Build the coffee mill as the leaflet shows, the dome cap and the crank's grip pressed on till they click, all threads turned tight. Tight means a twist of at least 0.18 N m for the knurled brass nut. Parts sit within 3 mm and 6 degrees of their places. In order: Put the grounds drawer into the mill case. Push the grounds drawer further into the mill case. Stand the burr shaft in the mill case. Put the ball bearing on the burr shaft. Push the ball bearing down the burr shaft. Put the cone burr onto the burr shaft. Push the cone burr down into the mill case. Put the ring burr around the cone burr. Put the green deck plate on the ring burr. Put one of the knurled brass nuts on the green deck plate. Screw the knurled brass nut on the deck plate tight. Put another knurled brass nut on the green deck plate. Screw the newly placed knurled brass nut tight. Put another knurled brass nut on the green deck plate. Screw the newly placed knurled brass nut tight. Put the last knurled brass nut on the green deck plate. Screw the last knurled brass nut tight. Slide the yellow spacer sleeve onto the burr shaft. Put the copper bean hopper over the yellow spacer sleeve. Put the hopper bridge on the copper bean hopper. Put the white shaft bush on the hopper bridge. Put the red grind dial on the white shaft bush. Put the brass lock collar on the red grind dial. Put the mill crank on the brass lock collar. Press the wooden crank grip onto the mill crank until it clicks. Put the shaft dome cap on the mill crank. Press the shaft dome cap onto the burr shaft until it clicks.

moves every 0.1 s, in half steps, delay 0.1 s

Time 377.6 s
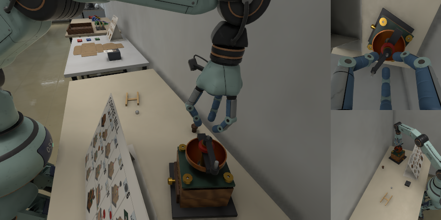C535 R525564332493600497600507504032t500476646i520512646m480512646e444495347

R499538598
R504544594501496498500
R506550594
R507554590503498497500
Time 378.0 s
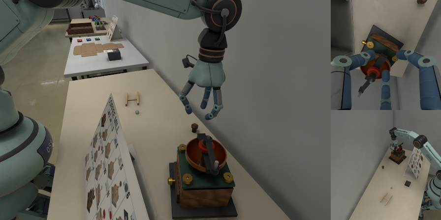C535 R525572353494600498600506506048t500468646i528516646m472516646e443492357

R508558587503498497500
R512562584501496498500
R513564582501496498500
R514568577
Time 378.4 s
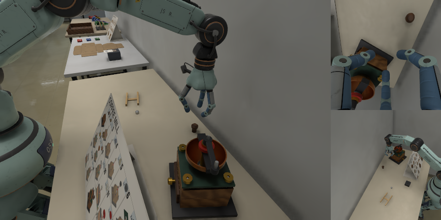C535 R527584372496600498600504508049t500468646i528516646m472516646e446498366

R513572573501498498500
R513578567501498496500
R513580561503498495500
R512578551
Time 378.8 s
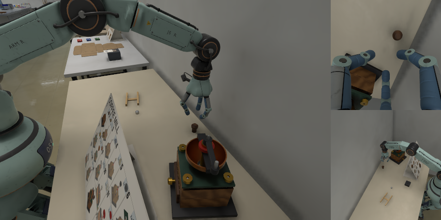C535 R529600389498600499600502509049t500468646i528516646m472516646e450510374

R511570537501498498500
R507556523
R503538512
R501518504
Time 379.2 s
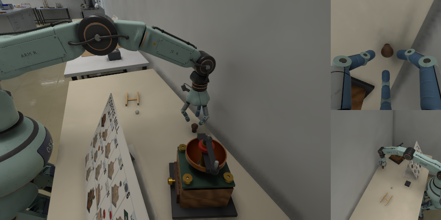C535 R532616397499600499599501511049t500468646i528516646m472516646e453523379

hold
hold
hold
R501518498
